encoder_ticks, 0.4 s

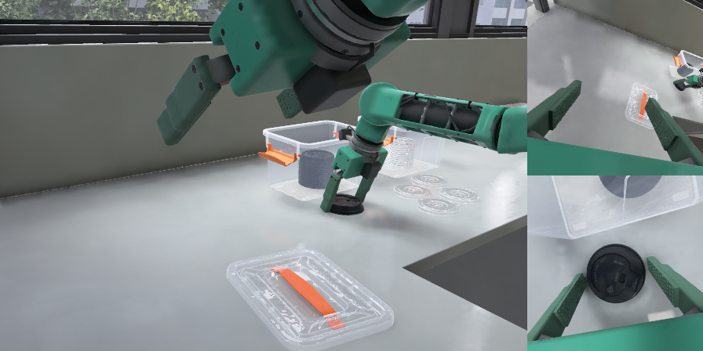R joints 47 -16 32 74 24 -83 25, 330 -598 914, 22 -24 -95, -75 -66 0, 99. L joints -1 -42 79 77 69 -93 166, 495 75 1240, 49 -65 -59, -76 -65 8, 104. Torso joints 504. Base. Camera 448 476 1321, 6 -95 -31, -100 -7 3
2587,1866,2407,2888,2316,1100,2336,99,2040,1570,2952,2926,2830,985,3942,104,504,0,0,2048

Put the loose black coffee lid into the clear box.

2586,1877,2402,2875,2312,1105,2342,88,2040,1571,2953,2925,2830,985,3942,104,504,0,0,2048
